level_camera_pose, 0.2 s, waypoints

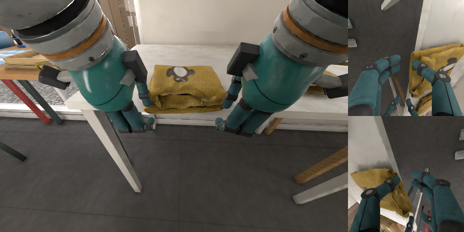R 105 153 181, -3 90 43, -24 41 -88, 24, tips 0 -21 145, 12 20 147, -12 20 147. L -59 157 189, 15 89 44, 2 -45 89, 24, tips 0 21 146, 12 -20 146, -12 -20 146. Base. Head 3 42. Camera 184, 0 67 74, 100 0 0
R526538295497590543476541412024t500500500i500500500m500500500 L485539297515589544502455589024t500500500i500500500m500500500 B500500500 E500500

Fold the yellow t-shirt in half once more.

R526536296497590543476542412025t500499500m500500501 L485537298515589544502455589025i500498500m500499500 B501500500
